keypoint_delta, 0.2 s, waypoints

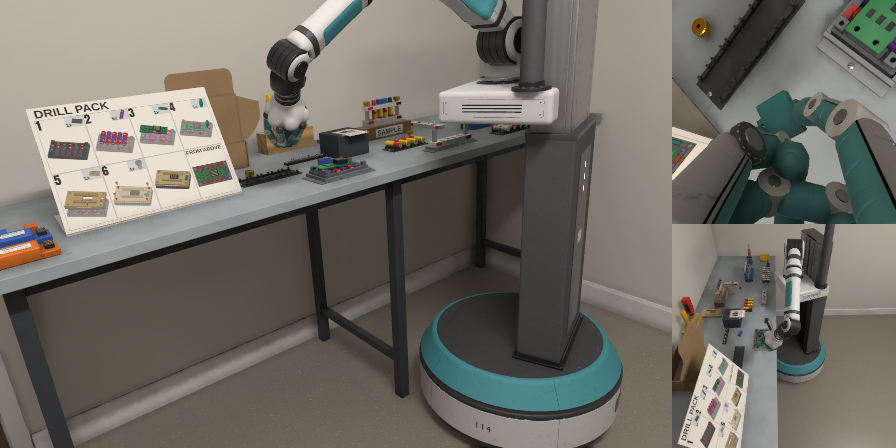R -144 237 1285, -16 78 60, 26 62 -74, 16, tips 0 13 131, 19 -2 150, -14 -18 85, 10 -8 108, -18 -3 150. Base. Camera 1183, -3 34 94, 100 8 0

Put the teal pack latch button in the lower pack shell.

R495517499497493506502505492t500513485i489501496m502501508r500495492l510500495 B499500500
